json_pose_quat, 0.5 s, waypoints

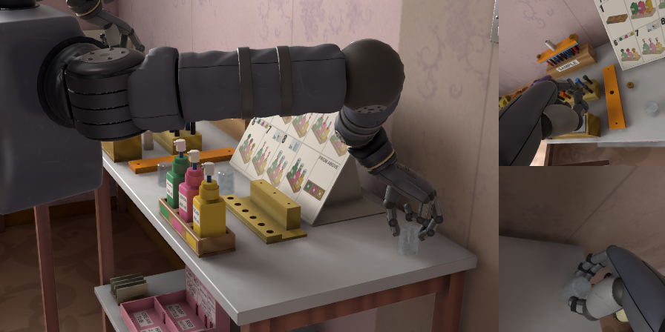R 603 -342 865, 1 -1 -100, 61 -79 1, 29, tips 15 25 125, 24 69 126, 6 70 126, -10 40 66, -21 39 60. L 441 330 1073, 0 0 -100, -100 -8 0, 0, tips 33 -78 95, 29 -110 121, 5 -41 64, -10 -38 59, -22 -37 55. Base. Camera -430 -1013 1413, 65 68 -34, 73 -68 1
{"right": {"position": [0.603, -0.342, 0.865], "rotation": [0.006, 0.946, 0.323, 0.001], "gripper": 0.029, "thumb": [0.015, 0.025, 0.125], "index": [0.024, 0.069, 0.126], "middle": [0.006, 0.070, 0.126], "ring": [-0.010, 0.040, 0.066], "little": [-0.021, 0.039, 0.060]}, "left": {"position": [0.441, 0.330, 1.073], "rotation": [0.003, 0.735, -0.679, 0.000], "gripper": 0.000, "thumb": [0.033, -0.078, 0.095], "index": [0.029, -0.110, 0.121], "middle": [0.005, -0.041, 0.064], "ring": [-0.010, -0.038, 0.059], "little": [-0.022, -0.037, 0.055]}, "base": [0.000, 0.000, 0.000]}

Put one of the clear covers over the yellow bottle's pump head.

{"right": {"position": [0.601, -0.342, 0.878], "gripper": 0.013, "thumb": [0.016, 0.041, 0.120], "index": [0.023, 0.061, 0.124], "middle": [0.006, 0.061, 0.123], "ring": [-0.010, 0.040, 0.060], "little": [-0.020, 0.040, 0.054]}, "left": {"little": [-0.022, -0.038, 0.055]}}
